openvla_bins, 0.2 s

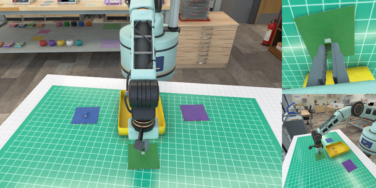R 6 187 700, 0 82 58, -100 2 -3, 9. Camera 581, 0 -81 -58

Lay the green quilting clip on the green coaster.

128 134 132 128 128 128 0
